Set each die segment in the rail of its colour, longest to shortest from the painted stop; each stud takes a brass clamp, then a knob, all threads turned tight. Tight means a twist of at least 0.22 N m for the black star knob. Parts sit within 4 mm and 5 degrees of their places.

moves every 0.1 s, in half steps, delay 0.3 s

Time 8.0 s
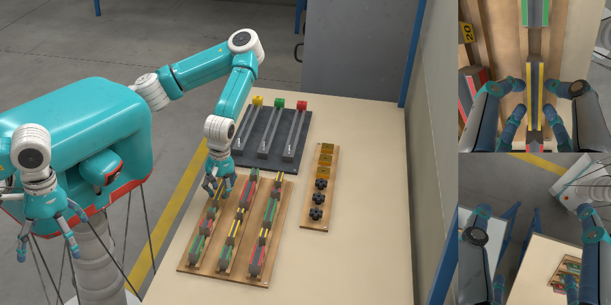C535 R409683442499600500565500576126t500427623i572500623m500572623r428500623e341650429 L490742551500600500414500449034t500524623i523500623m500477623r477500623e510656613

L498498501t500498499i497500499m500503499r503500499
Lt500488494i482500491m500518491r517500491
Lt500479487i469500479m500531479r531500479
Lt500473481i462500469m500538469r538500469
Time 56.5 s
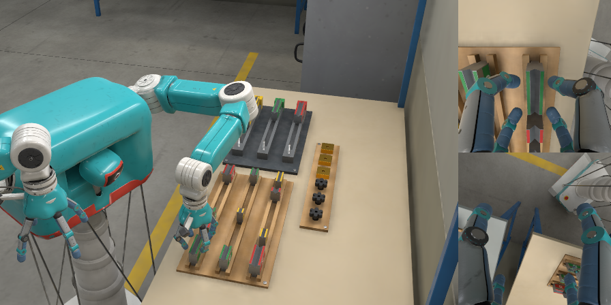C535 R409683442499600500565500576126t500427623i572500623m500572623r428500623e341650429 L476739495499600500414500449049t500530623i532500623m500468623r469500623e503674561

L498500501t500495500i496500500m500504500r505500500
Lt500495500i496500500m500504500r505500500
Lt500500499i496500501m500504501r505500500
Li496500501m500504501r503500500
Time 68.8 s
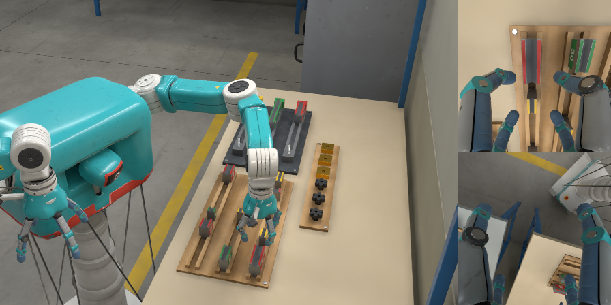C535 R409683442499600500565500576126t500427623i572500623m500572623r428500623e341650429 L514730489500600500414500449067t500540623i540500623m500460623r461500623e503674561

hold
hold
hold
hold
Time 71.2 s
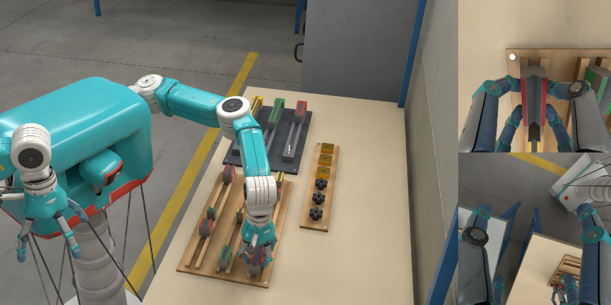C535 R409682442499600500565500576126t500427623i572500623m500572623r428500623e341650429 L514742485500600501414500449036t500523622i526500622m500474622r476500622e501681556

hold
L499494503
hold
hold
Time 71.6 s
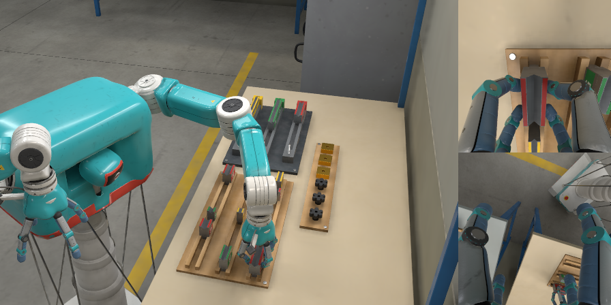C535 R409683442499600500565500576126t500427623i572500623m500572623r428500623e341650429 L514742485500600500414500449036t500524623i526500622m500474622r476500622e501681556

hold
L498482501
L498466501
L498444501t500479489i470500484m501529484r528500484
L499426506t500476487i467500481m501532481r531500481
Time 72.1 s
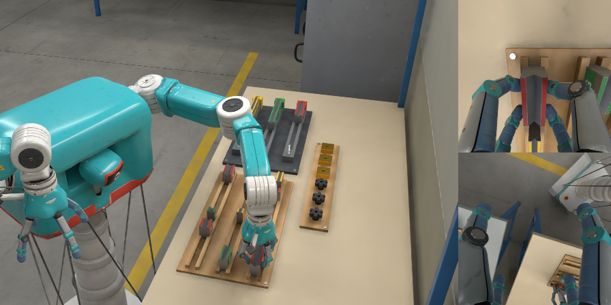C535 R409683442499600500565500576126t500427623i572500623m500572623r428500623e341650429 L514742485500600501414500449036t500524623i526500622m500474622r476500622e501681556

L505422530t500474485i464500477m501536478r534500477
L513432558t500473484i463500475m501537476r536500476
L521454584m501537476e539462584
L522476598m501537476
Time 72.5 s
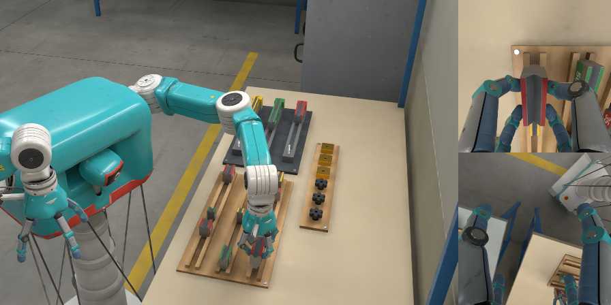C535 R409683442499600500565500576126t500427623i572500623m500572623r428500623e341650429 L514730486500600500414500449036t500524622i526500622m500474622r476500622e502674559

L525490605
L526494604
L526494604
L525494605
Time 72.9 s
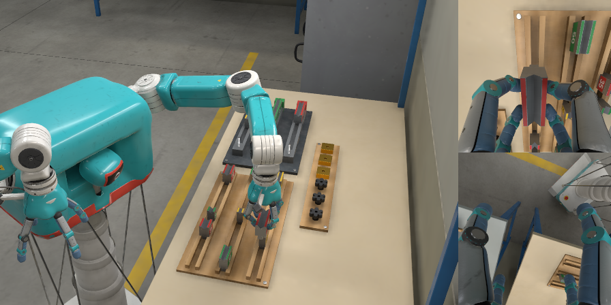C535 R409683442499600500565500576126t500427623i572500623m500572623r428500623e341650429 L519723505500600500414500449036t500523622i526500622m500474622r476500622e511668580

L525492605
L526492604
L526494604
L524494604e484492591
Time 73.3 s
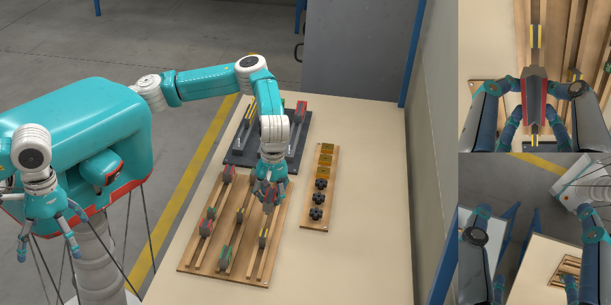C535 R409683442499600500565500576126t500427623i572500623m500572623r428500623e341650429 L525723528500600500414500449036t500523622i526500622m500474622r476500622e514667602

L524494604e478490588
L526492604
L526494604
L525494605
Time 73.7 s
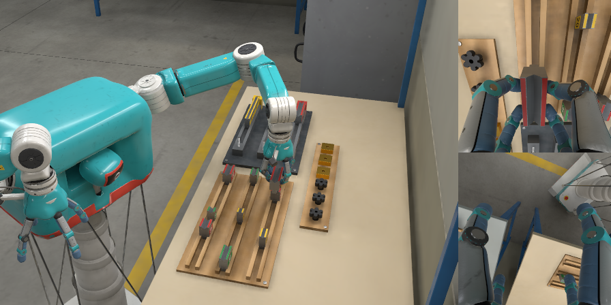C535 R409683442499600500565500576126t500427623i572500623m500572623r428500623e341650429 L531723551500600500414500449036t500523622i526500622m500474622r476500622e511666623

L524494604t500473485m501537476
L524494604m501537476
L526494604m501537476
L526492604m501537476
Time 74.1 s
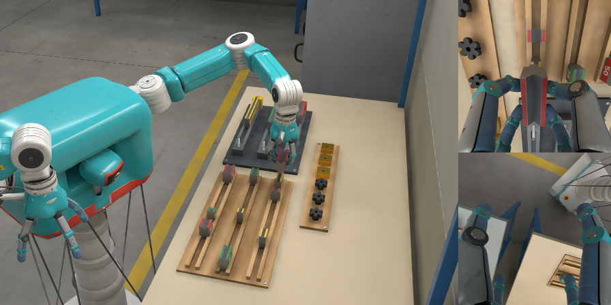C535 R409682442499600500565500576126t500427623i572500623m500572623r428500623e341650429 L538723574499600500414500449036t500523622i526500622m500474622r476500622e504666640

L525492603m502537476
L525494603m502537476
L526494604m502537476
L526494604m502537476
